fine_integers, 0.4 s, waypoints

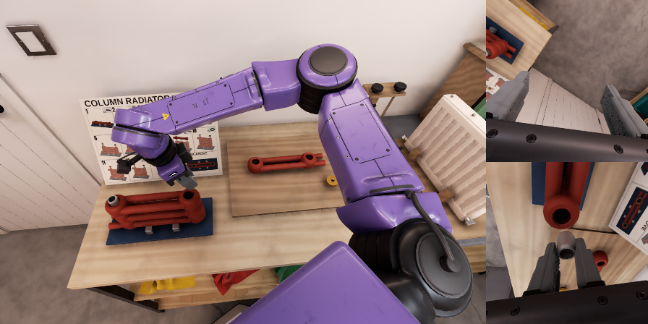R 461 -100 211, -3 -27 -96, 99 -12 0, 23. L 469 373 460, 0 0 -100, 0 100 0, 94. Base. Head -33 52. Camera 114 -40 694, 52 -34 -78, -54 -84 0
46130,-9976,21087,22036,19514,-3001,2328,46890,37298,45978,1,-31416,-5,9400,0,0,0,-5745,9021

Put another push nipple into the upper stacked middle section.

46023,-8828,21365,22062,19532,-2943,1270,46877,37205,46028,1,-31422,2,9400,12,5,3,-5720,9015
